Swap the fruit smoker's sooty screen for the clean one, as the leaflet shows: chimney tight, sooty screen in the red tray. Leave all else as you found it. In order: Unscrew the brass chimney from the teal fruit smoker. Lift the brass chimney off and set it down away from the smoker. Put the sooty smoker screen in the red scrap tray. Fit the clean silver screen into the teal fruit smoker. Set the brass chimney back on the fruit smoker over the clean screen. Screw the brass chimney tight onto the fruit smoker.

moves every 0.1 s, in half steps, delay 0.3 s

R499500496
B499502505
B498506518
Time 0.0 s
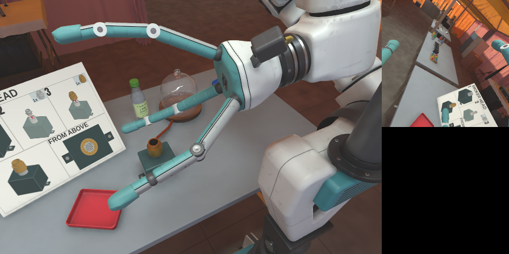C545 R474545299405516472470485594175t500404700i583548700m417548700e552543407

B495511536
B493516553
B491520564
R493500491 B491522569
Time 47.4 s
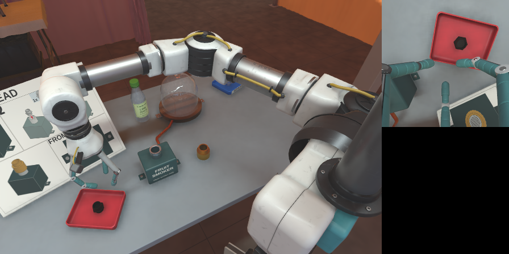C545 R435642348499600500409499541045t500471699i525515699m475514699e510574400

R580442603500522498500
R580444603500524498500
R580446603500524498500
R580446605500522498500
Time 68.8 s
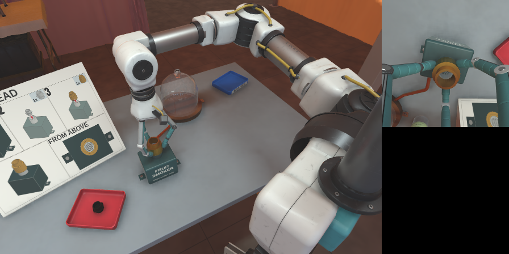C545 R466640370500600500400500505040t500475698i524514699m477514699e539569421

R500502498500650500500i468483488e506480499
R500502498500652500500
R500502498500652500500
R500502498502652500500
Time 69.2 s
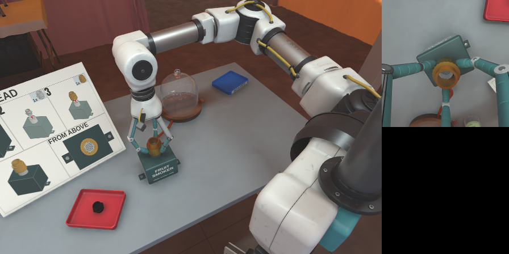C545 R466640369500600500426500568040t500475698i524513699m478514699e539566420

R500502498500652500500e504480496
R500502498500652498500i467483488m529481488
R500502500500652500500
R502502500500650498500
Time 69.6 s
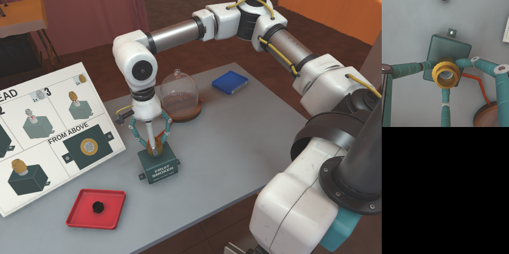C545 R466640369500600500501500600040t500475699i524513699m478514699e539563420

R502502500500650500500e505476494
R502502498500650498500
R502502498500652498500
R502502498500652498500e503468490
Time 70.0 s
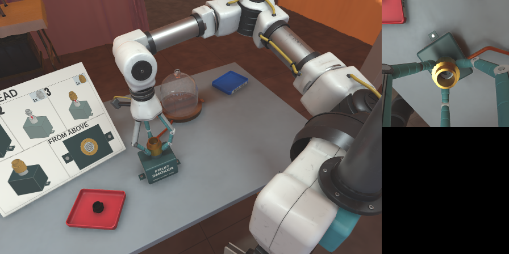C545 R466640369500600500581501559040t500474699i523513699m477513699e540559419

R502502498500652498500
R504500498500652498500
R502500498500652500500
R502502498500652500500
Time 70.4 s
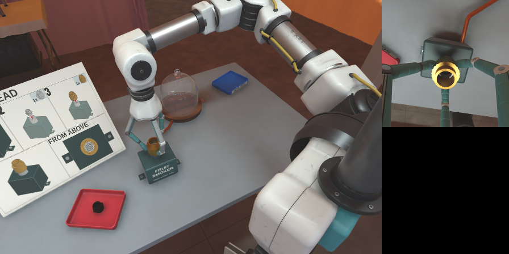C545 R466640369500600500600500490040t500474699i523513699m477513699e540554417

R502500496500650500500e502464484
R502500496500650498500m531483487
R502500496500650498500
R502500496500650500500
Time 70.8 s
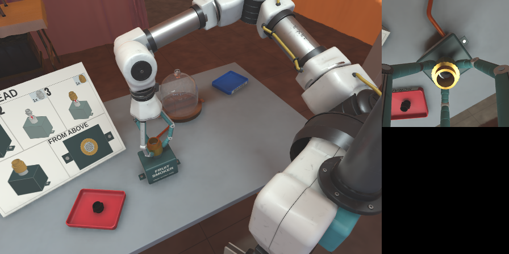C545 R466640370499600500559501420040t500474699i522514699m477513699e540549415

R502502496500650500500t500517495i476486491m524487491
R502500496500650500500t500506499i492495498m508495498e500462478
R502500496498642500500t500499500i501500500m499500500
R500500496498604500500t500498500i501500500m499500500
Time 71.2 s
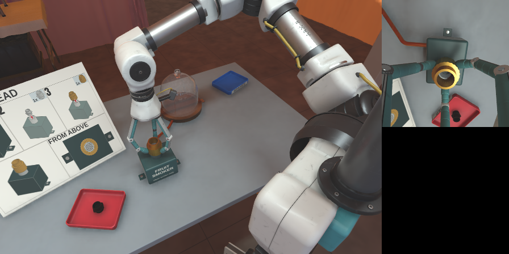C545 R466640370500600501471501404040t500474699i523514699m476513699e540542412

Rt500498500i501501500m499500500
R500500498500522500500t500498500i502501500m499500500
Rt500494500i505503500m496502500
Rt500494500i505503500m494503500
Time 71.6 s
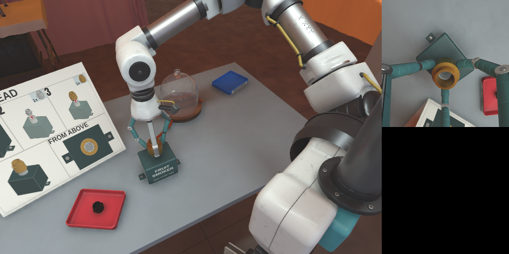C545 R466640369500600500426500433045t500472699i524514699m474515699e540537409

Ri504502500
Rt500498500m498501500
R498498496500476500500i501500500
R500498496500430500500
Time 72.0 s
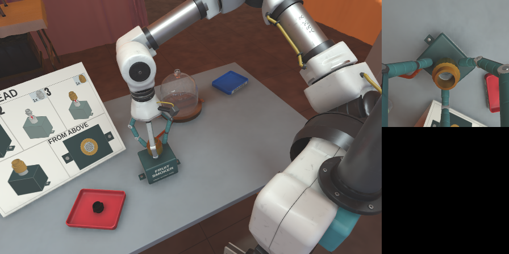C545 R466640370500600500424500435056t500466699i529518699m469518699e540537409

R500498496500388500500
R500498498500362500500e501540524
R498498498500354500500
R498498498500350500500
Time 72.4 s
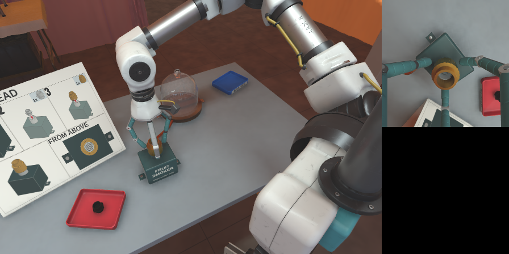C545 R466640369500600500446500416058t500465699i530518699m469518699e540540410

R500498496500350500500
R500498496500350500500e502538520
R500498496500350500500
R500498496500350502500
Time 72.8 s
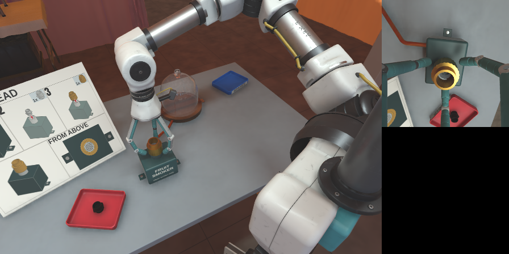C545 R466640370500600500525500403058t500465699i530518699m469518699e540546414

R498498496500348502500
R500498498500350500500e501534514
R500498498502348500500
R500498496502350500500
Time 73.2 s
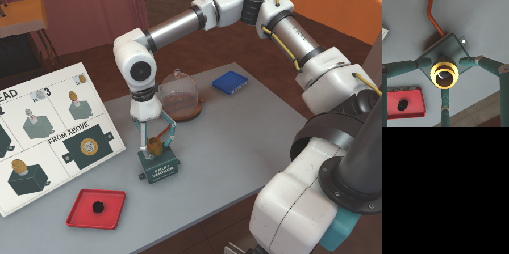C545 R466640369500600500588500453058t500465699i530518699m469518699e540552417

R498498496500350500500e499530510
R498498496500350500500
R498498498500350500500
R500498496500350500500e499528508
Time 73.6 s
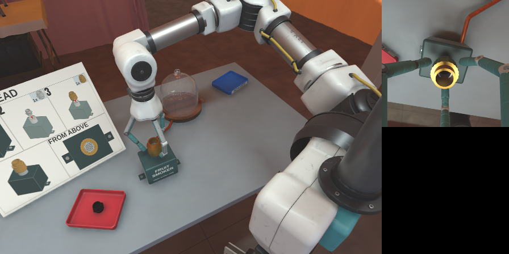C545 R466640369500600500594500534058t500465699i530518699m469518699e539557418

R500498498500350500500
R500498498500350500500
R500498498500348500500e501522506
R500498498500348500500
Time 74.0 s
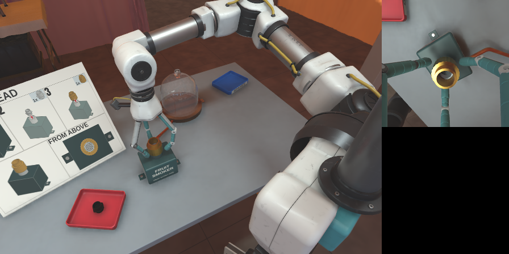C545 R466640369500600500538500593058t500465699i530518699m469518699e539561419

R500498496500348500500
R500496496500350500500
R500498496500350500500e500518504
R500498496500350500500
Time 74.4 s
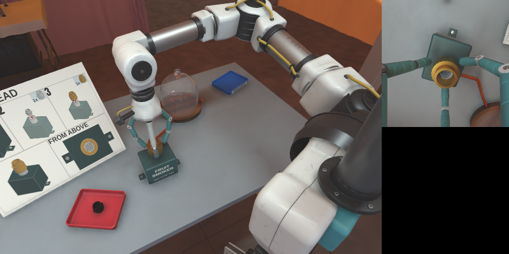C545 R466640369500600500447500585058t500465699i530518699m469518699e539565420

R498498496500350500500t500504500i496498500m504498500
R498498496500350500500
R498498498500374500500i496498500
R500498498502418500500t500504500i496498500m504498500
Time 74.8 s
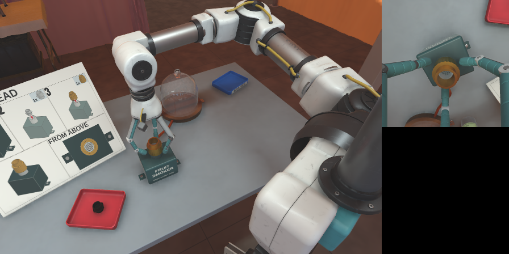C545 R466640369500600500402500518054t500467699i528517699m471517699e539568421

R500498496i496497500
Rt500504500m503498500
R500500496500524500500t500503500i501500500m503498500
R500500498500570500500i496497499m504498499e504492500
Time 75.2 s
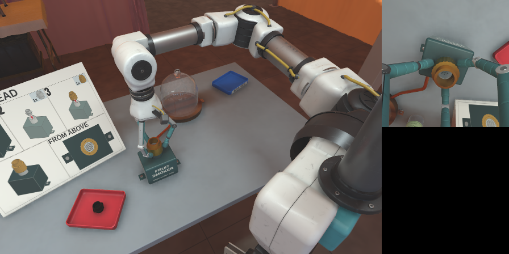C545 R466640369500600500404500473045t500471699i525515699m475515699e538570421

R500498498500614500500t500512497i483490495m516491496
R500498496500638500500t500520494i471484490m526484491
R500498496500648500500t500523492i467482487m529481488e508482501
R500498496500650500500m529482489
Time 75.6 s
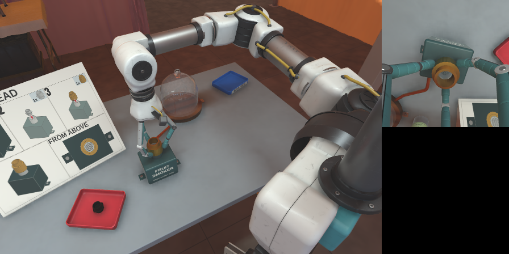C545 R466640370500600500400500500042t500473699i524514699m477515699e538569421

R500498498500650500500t500522493
R500498498500650500500m528482489e506480499
R500498498500650500500
R500498498500652500500
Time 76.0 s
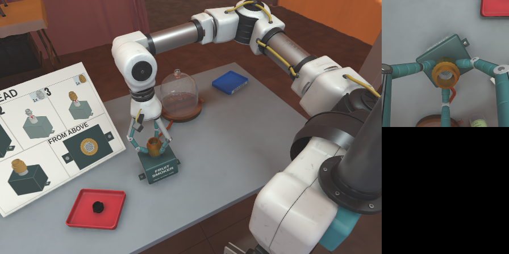C545 R466640369500600500432500573039t500475698i523513699m477514699e539566420

R500498498500652500500e504480496
R500498498500652500500
R502498498500650500500
R500498498500650500500i467484487e505474494
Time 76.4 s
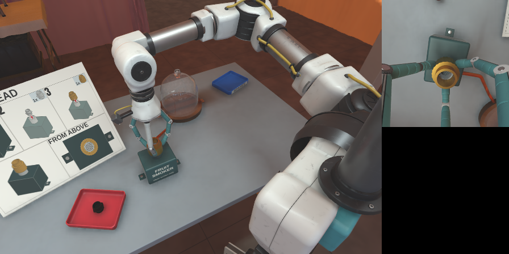C545 R466640369500600500509500600039t500475698i523513699m477514699e539563419

R502498496500650500500
R502498496500650500500
R502498496500650500500
R502498496500650500500e505472492
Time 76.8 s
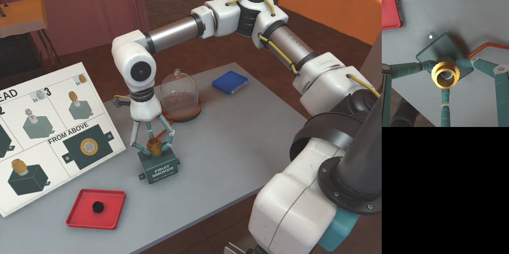C545 R466640369500600500580500560039t500474698i523513699m477513699e539558418

R502498496500652500500
R502498496502652500500
R500498496500650500500
R500498496500650500500e503466486
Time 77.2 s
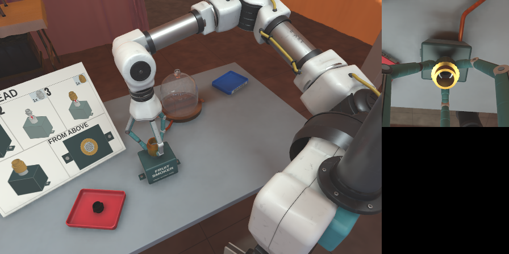C545 R466640370500600500598500481039t500474698i522513699m477513699e540554417

R500498496500650500500
R500498496502650500500
R500498496502650500500
R500498496502650500500
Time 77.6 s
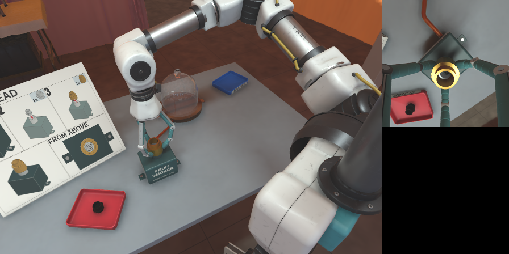C545 R466640370500600499542499409039t500474698i522513699m477513699e540549415

R500498496500652500500t500511497i484492495m515491495
R500498496500652500500t500499500i500500501m500500501e501456476
R500498496500626500500i501500500m499500500
R500498496500582500500t500499500i501501500m499501500
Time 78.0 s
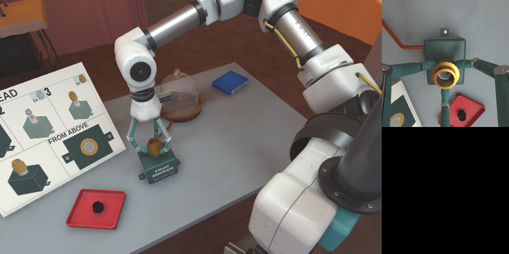C545 R466640369500600500471500404040t500474698i522514699m477513699e540543412

Rt500498500i501501500m499500500
Rt500498500i502502500m498501500
Rt500494500i506503500m495502500
Rt500495501m495503500
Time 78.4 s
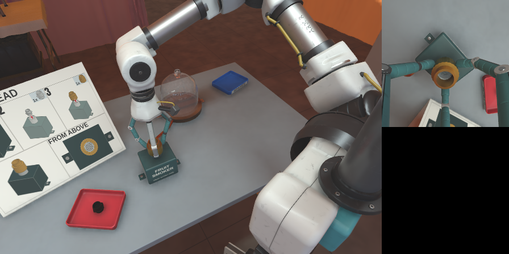C545 R466640369500600500425500434045t500471698i524514699m475515699e540537409

Rt500496501i504502500
R500498498500492500500
R500498498500454500500t500499500
R500498498502408500500
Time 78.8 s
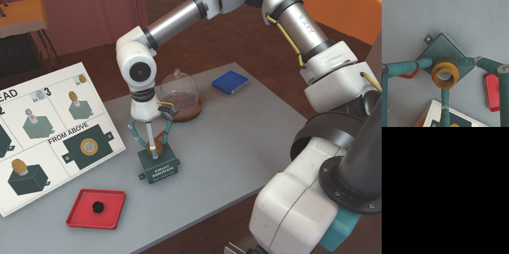C545 R466640369500600500424500435057t500465699i530517699m470518699e540537409

R498498496502372500500
R498498496502356500500
R500498496500352500500
R500498498500350500500
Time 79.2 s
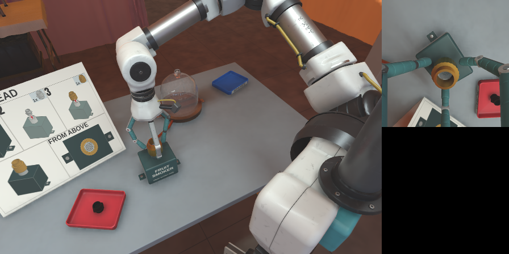C545 R466640369500600500454500411057t500465699i530517699m469518699e540541411

R500498498500350500500e500538518
R500498498502350500500
R500498496502350500500
R500498496502348500500
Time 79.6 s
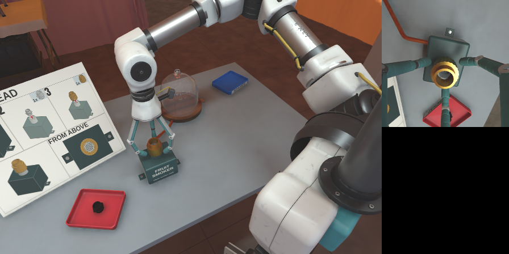C545 R466640369500600500534500406057t500465699i530518699m469518699e540548415

R500498496500348500500
R498498498500348500500e499534512
R500500498500350500500
R500498496500350500500
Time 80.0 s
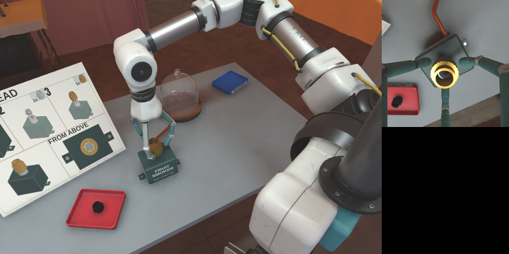C545 R466640369500600500593500463058t500465699i530518699m469518699e540553417

R500498496500350500500e499526508
R500498498500350500500
R500498498502350500500
R500498498500350500500
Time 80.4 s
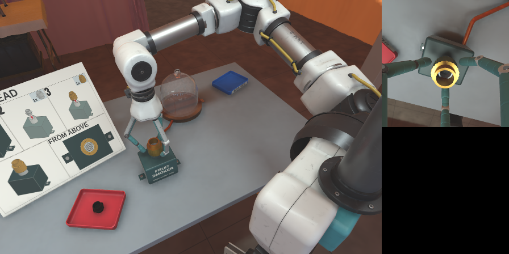C545 R466640369500600500590500544058t500465699i530518699m469518699e539558418

R498498496500350500500
R500500496500350500500e499524506
R498498496500350500500
R500498496500348500500
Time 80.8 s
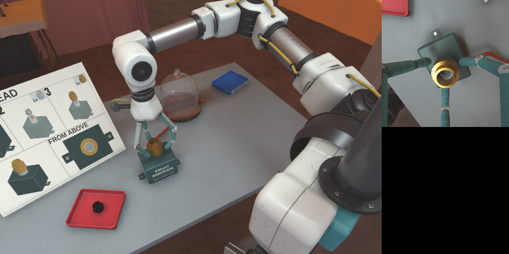C545 R466640369500600500518500598058t500465699i530518699m469518699e539562419

R500498496500348500500
R500498498500348500500e500520504
R500498498500350500500
R500498498500350500500t500502500i498499500m502499500
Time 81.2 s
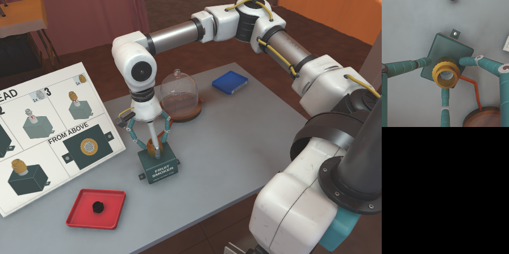C545 R466640369500600500447500585058t500465699i530518699m469518699e539566420

R500498496500350500500t500504500i496497500m504498500
R500498498500358500500t500504500
R498498498500396500500t500504500i496497500m504498500e504510504
Rt500504500i496498500m504498500
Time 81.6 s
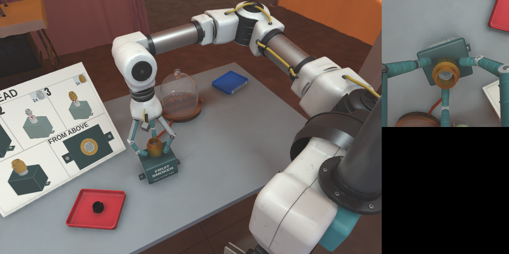C545 R466640369500600500400500507052t500467699i528516699m472517699e538569421

Rt500504500i496498500m503498500
R500498496502502500500t500504500i499500500m503498500
R500498496502546500500t500504500m499500500
R500498496502592500500t500505499i492495498m507496499
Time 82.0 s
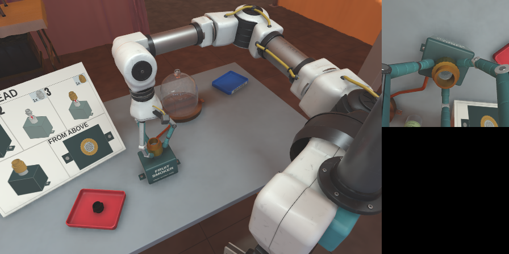C545 R466640369500600500404500473044t500472699i525514700m475515699e538570421

R500498496500628500500t500513496i479488493m518489494
R500500496500644500500t500522493i469482488m530482489e506486501
R500500498500648500500t500524492i468482487m531482488
R500498498500650500500
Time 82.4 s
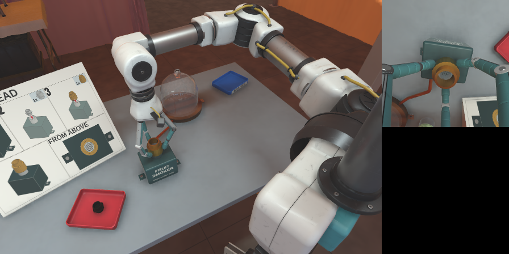C545 R466640369500600500402500520040t500474699i523513699m477514699e538569421

R500498496500650500500m529482488e506480499
R500498498500652500500t500522493i467483487m529481488
R500498498500652500500
R500498498500650500500
